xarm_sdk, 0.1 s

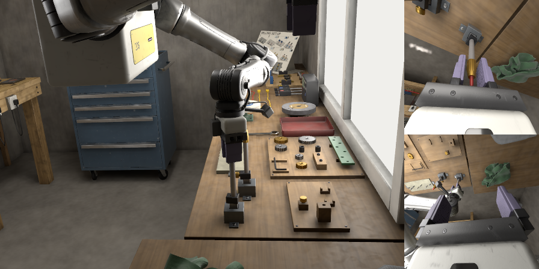R 424 -146 488, 0 0 -100, 0 -100 0, 94. L 280 -14 180, 0 0 -100, 30 -95 0, 26. Camera 327 -931 555, -12 94 -33, 99 10 -7
right.set_servo_cartesian([424.3, -146.2, 488.0, -180.0, 0.0, -0.1])
right.set_gripper_position(850)
left.set_servo_cartesian([280.2, -14.2, 180.3, -179.9, 0.1, 17.6])
left.set_gripper_position(232)

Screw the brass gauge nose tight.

right.set_servo_cartesian([424.4, -146.0, 488.3, -180.0, 0.0, -0.1])
left.set_servo_cartesian([280.2, -14.2, 180.3, -179.9, 0.1, 38.1])
